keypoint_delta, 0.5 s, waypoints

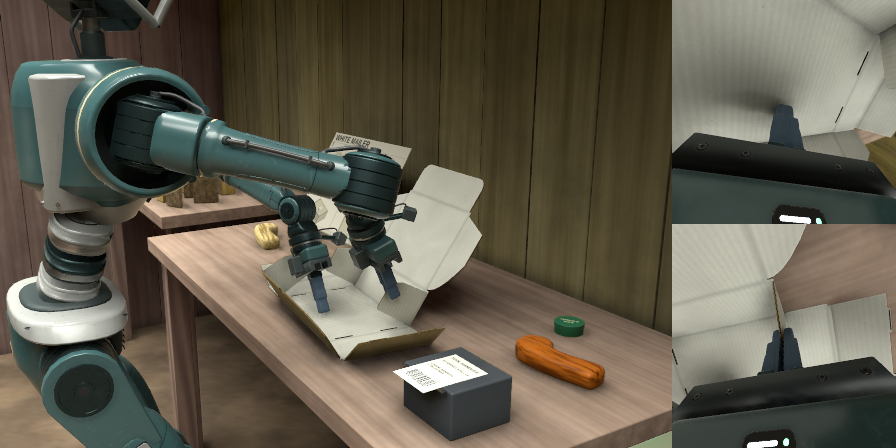R 100 462 1283, 35 93 15, 39 0 -92, 3. L -34 528 1374, 25 90 -36, 33 -43 -84, 0. Base. Camera 543, 0 25 97, 100 1 0

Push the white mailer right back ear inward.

R453549479526484519530485511 L501508500500500502499500502 B500500500
